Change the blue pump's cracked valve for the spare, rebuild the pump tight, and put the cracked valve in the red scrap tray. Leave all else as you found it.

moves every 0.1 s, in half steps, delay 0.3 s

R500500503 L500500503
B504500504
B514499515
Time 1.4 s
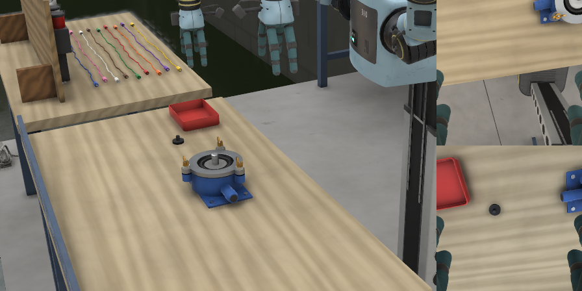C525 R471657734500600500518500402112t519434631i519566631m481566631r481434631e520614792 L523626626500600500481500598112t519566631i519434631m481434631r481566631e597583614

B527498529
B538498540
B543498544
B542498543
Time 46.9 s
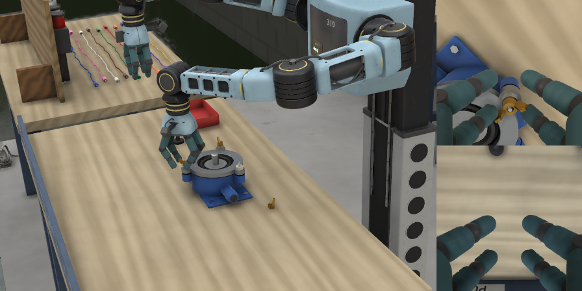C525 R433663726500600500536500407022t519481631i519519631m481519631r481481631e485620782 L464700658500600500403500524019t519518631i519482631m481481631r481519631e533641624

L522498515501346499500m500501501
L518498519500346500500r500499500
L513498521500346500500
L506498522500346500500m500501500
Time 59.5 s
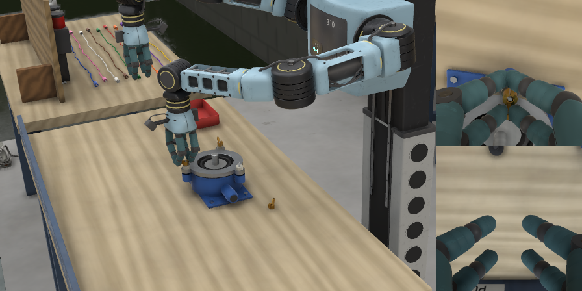C525 R433663726500600500536500407022t519481631i519519631m481519631r481481631e485620782 L464700661500600500441500581000t519502629i519493630m481493631r481506630e533641626

L511496500500350500500
L510496501500350500500
L510496501500350500500
L509496503500350500500t499477483i500536470m500538469r500464470
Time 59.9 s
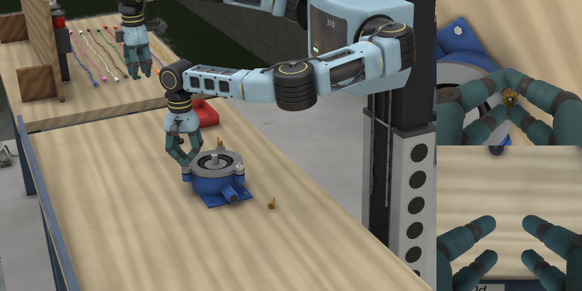C525 R433663726500600500536500407022t519481631i519519631m481519631r481481631e485620782 L465700661500600499400500506000t519502629i519493630m481493631r481506630e533642625

L509496503500374500500t499482488i500530478m500532478r500470479
L506496503500422500500t500488492i500522486m500524485r500477486
L504490501t500486491i500523485m500526484r500476485
L504480498500490500500t500476483i500535470m500538469r500464470
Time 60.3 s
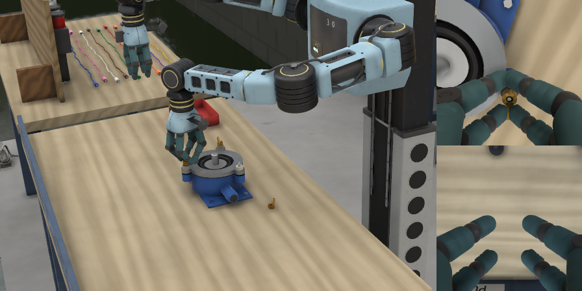C525 R433663726500600500536500407022t519481631i519519631m481519631r481481631e485619782 L467700661500600499439500421000t519503629i519493630m481493631r481506630e534643624

R504498498 L504468498t500479486i500531476m500534475r500468476
L504458498t500484491i500524485m500527483r500475484
L503462500t500488494i500518489m500521488r500481489
L503476500
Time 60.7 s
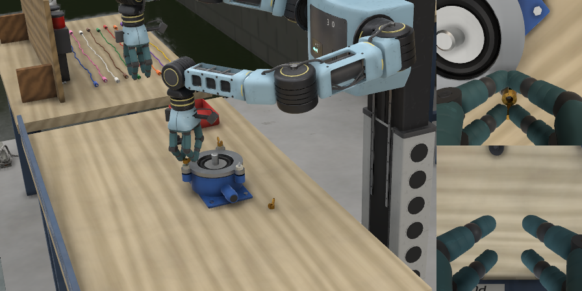C525 R433664726500600500536500407022t519481631i519519631m481519631r481481631e485620782 L467698662500600499460500408000t519503629i519494630m481492631r481506630e534642624

Lt500487494i500520489
L503496500
hold
hold
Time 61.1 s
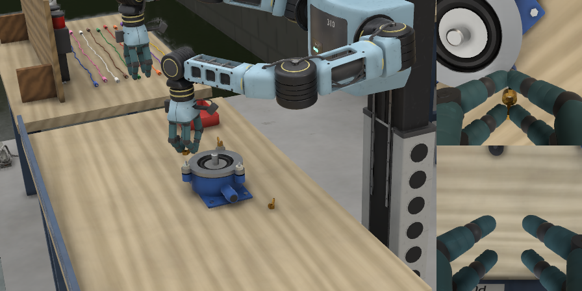C525 R433663726500600500536500407022t519481631i519519631m481519631r481481631e485620782 L467692662500600499460499408000t519504629i519493630m481492631r481507630e534640624

L501496490501508501500
L501492479501516501500
L497494459503534500500
L495496441501550501500
L492500418500570500500
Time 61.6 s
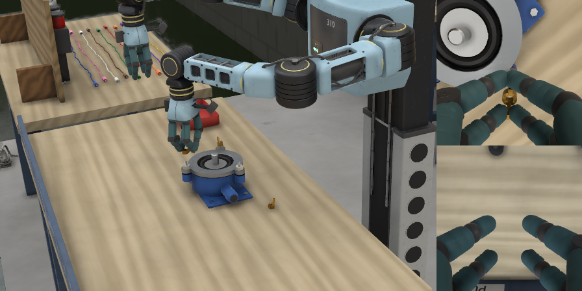C525 R433663726500600500536500407022t519481631i519519631m481519631r481481631e485620782 L467692661500600499459500409000t519503630i519493630m481492631r481507630e534640624

L488504401500586500500t500484491i500524485m500526484r500476485
L488514384500604500500t500482489i500528482m500529481r500472482
L486530377500616500500t500479487i500532478m500533477r500469478
L490560391499622501500t500477484i500535473m500536472r500466473
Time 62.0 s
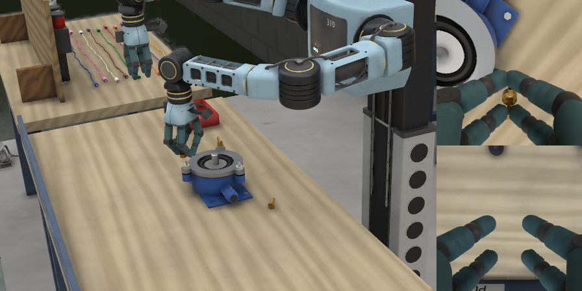C525 R433663726500600500536500407022t519481631i519519631m481519631r481481631e485620782 L466691653500600501437500422000t519503630i519493630m481492631r481507630e536639620

L493588420499620501500t500475482i500538469m500539468r500463469
L497604451499610501500t500474481i500539467m500540466r500462467
L499602475499594501500
L501588490499570501500
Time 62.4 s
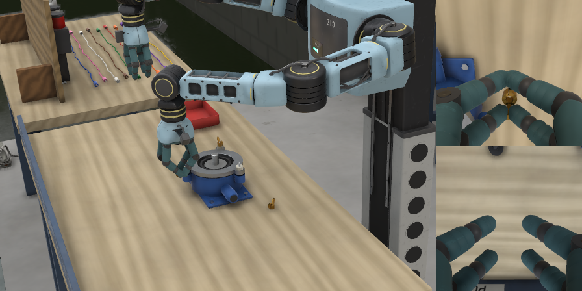C525 R433663726500600500536500407022t519481631i519519631m481519631r481481631e485620782 L463698631501600501401501483000t519502629i519493630m481493631r481506630e538642617

L503572500500548503500
L504554501500526503500
L504538501
L503520500
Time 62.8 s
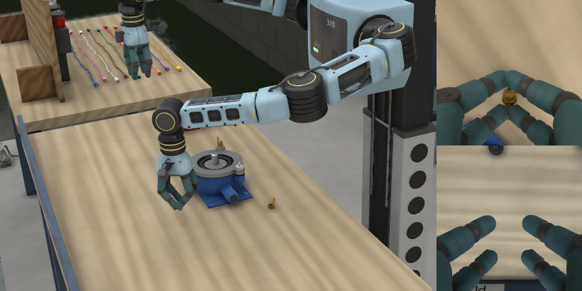C525 R433663726500600500536500407022t519481631i519519631m481519631r481481631e485619782 L462715627501600500406501535000t519502629i519493630m481493631r481506630e537648620

L503508500t500477483i500537470m500538469r500464470
Lt500482488i500530479m500532478r500470479
Lt500488492i500522486m500524485r500478486
Lt500495497i500513493m500516492r500486493
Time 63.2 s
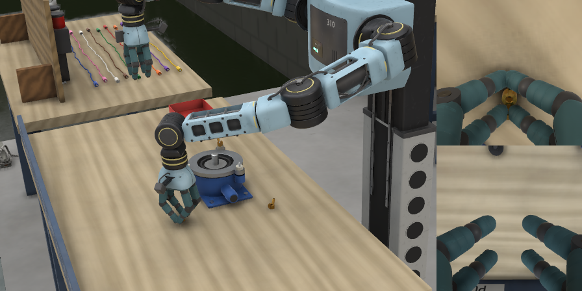C525 R433663726500600500536500407022t519481631i519519631m481519631r481481631e485619782 L462721627500600500409500542000t519502629i519493630m481493631r481506630e537650621

Lt500501500i500502498m500507497r500495498
Lt500502500i500500498m500505497r500496498
Lt500508501i500494500m500499499r500502499
Lt500514501i500488501m500493500r500508500
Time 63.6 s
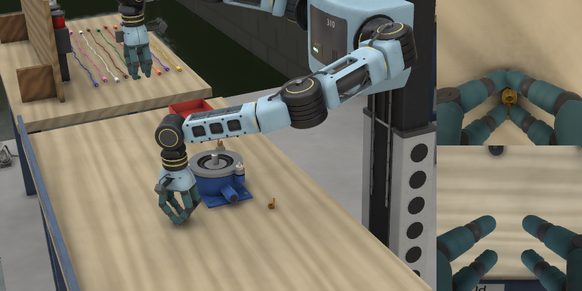C525 R433663726500600500536500407022t519481631i519519631m481519631r481481631e485620782 L462721627500600500409500542000t519504629i519493630m481492631r481507630e537650621

Lt500514502i500488502m500491501r500510501
L504490501m500492501
L504476501t500503500i500497500m500495500
L504454501500508500500i500499500
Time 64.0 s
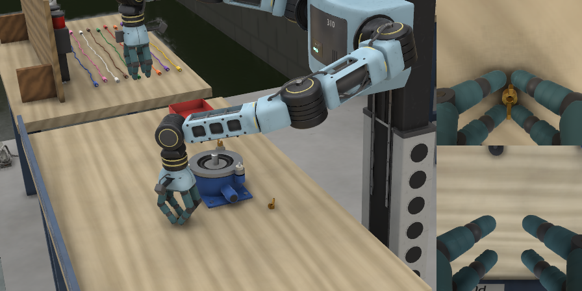C525 R433663726500600500536500407022t519481631i519519631m481519631r481481631e485620782 L462721627500600500409500542008t519512630i519488630m481490631r481510630e537650621

L503432503500520500500i500501500
L505408510500538500500t500499500
L509386522500556500500
L519386550500572500500
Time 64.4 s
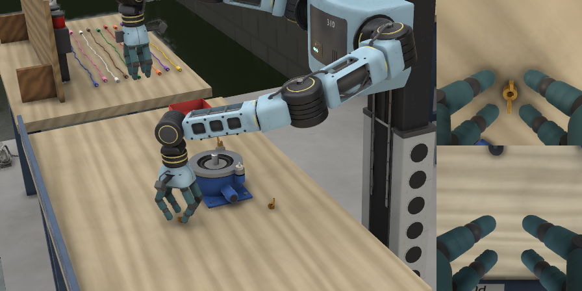C525 R433663726500600500536500407022t519481631i519519631m481519631r481481631e485620782 L462717627500600500410500544024t519520631i519480631m481482631r481518631e538648619

L531402584500582500500
L540432615500586500500t500499500i500501500
L547458634501586499500
L548478644501586499500
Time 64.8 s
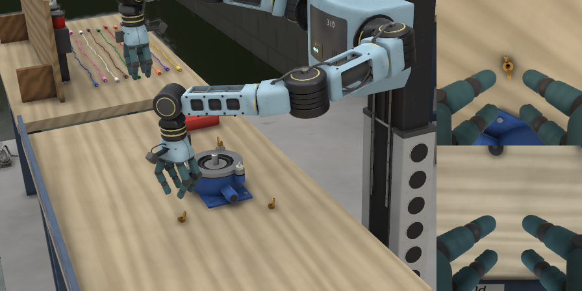C525 R433663726500600500536500407022t519481631i519519631m481519631r481481631e485620782 L463701630500600500425500566022t519519631i519481631m481482631r481518631e539641616

L550486648501586499500
L548488647501586499500
L548488641501582499500
L545488630501576499500
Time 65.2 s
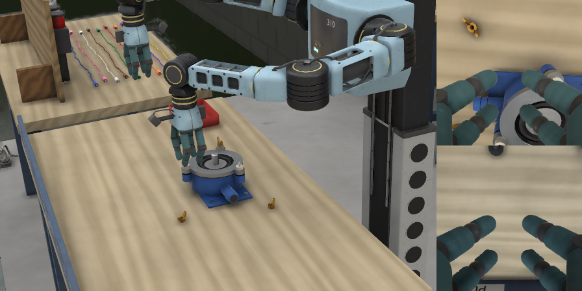C525 R433663726500600500536500407022t519481631i519519631m481519631r481481631e485620782 L470692651499600499466500594021t519518631i519482631m481482631r481518631e539638616

L540490615501566499500
L536494597501556499500
L529498580501544499500
L522504556501530501500
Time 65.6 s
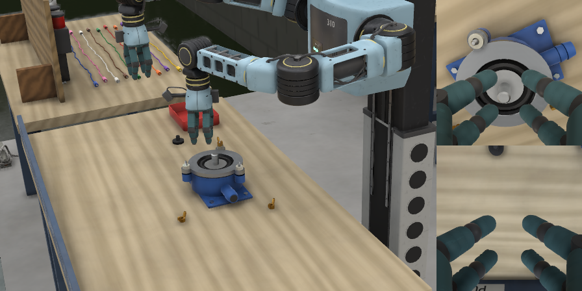C525 R433663726500600500536500407022t519481631i519519631m481519631r481481631e485620782 L477690675500600499513501599021t519518631i519482631m481482631r481518631e534637623

L512512531501516501500
L507516510
L504512501
hold
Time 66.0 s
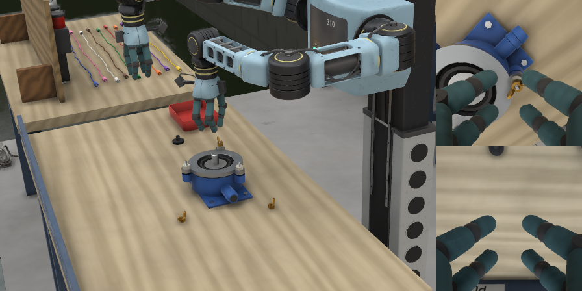C525 R433663726500600500536500407022t519481631i519519631m481519631r481481631e485620782 L482690690500600499542501591021t519518631i519482631m481482631r481518631e530637631

hold
L503498500500500500500
hold
L503500497
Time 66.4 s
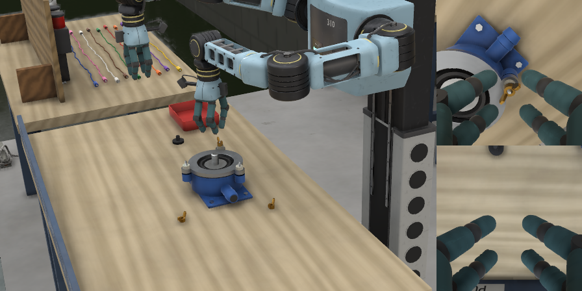C525 R433663726500600500536500407022t519481631i519519631m481519631r481481631e485620782 L482692691500600500543500590021t519518631i519482631m481482631r481518631e530638631

L503508497
L503520497
L504534498
L504542498
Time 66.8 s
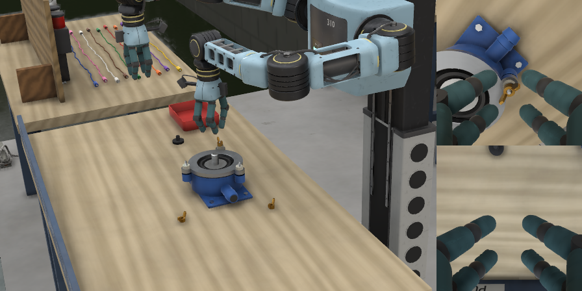C525 R433663726500600500536500407022t519481631i519519631m481519631r481481631e485620782 L482692691500600500544500590021t519518631i519482631m481482631r481518631e530638631

L503540500
L503530497500492500500
L500516492500452500500
L499508483500404500500
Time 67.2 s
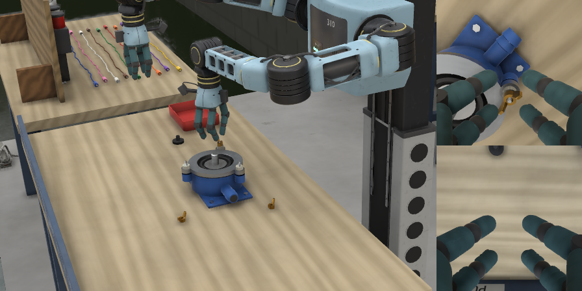C525 R433663726500600500536500407022t519481631i519519631m481519631r481481631e485620782 L482698691500600500544500590021t519518631i519482631m481482631r481518631e530640631

L502502477500366500500
L505500474500350500500
L509498476500346500500
L513498477500346500500
